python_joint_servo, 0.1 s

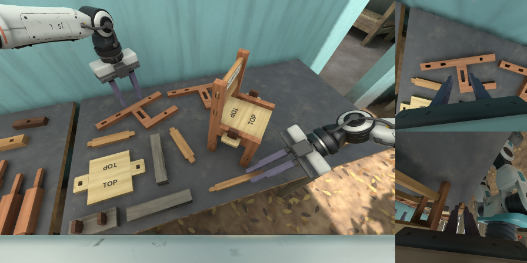R joints 88 70 -120 111 -38 51 -105, 316 -158 71, -21 78 -59, -95 -31 -6, 16. L joints 101 26 -122 58 -66 72 68, 602 247 91, 0 -1 -100, 68 -74 1, 51. Torso joints 385. Base. Head 0 54. Camera 143 0 524, 58 0 -81, 0 -100 0
right.servo_j([1.541, 1.222, -2.099, 1.937, -0.662, 0.884, -1.829])
right.gripper.move(0.016)
left.servo_j([1.757, 0.449, -2.131, 1.013, -1.149, 1.264, 1.193])
left.gripper.move(0.051)
torso.move(0.385)
base.move(0.000, 0.000, 0.000)
head.move(0.000, 0.948)

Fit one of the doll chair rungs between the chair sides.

right.servo_j([1.728, 1.212, -2.105, 2.117, -0.867, 0.850, -1.622])
right.gripper.move(0.000)
left.servo_j([1.751, 0.448, -2.132, 1.011, -1.150, 1.258, 1.192])
torso.move(0.388)
